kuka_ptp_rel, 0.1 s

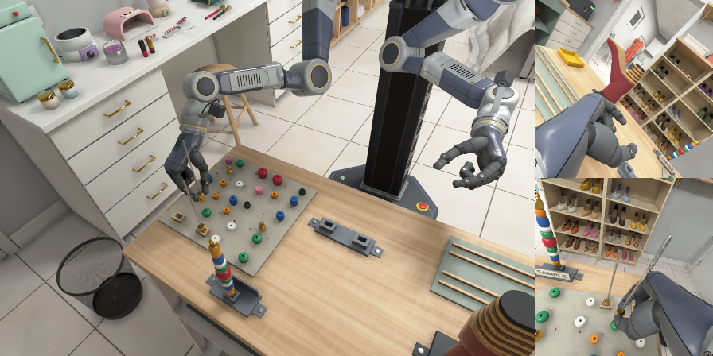R joints -11 46 38 65 -2 -68 -3, 675 -227 93, 11 36 -93, 96 -27 1, 4, tips 15 33 124, 16 58 126, 7 45 63, -10 43 56, -22 42 51. L joints 87 -39 -34 120 62 -58 -5, 445 235 172, 78 -60 -18, -61 -79 0, 21, tips 15 -21 125, 15 -72 125, 6 -44 74, -10 -40 66, -22 -39 60. Torso joints 555. Base. Camera 992 237 652, -55 -45 -71, -55 83 -9

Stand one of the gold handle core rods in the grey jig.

R: PTP_REL {A1 -3.37, A2 -2.65, A3 -0.09, A4 4.15, A5 -0.25, A6 -0.81, A7 2.67}
R: GRIP(0.0)
L: GRIP(21.5)
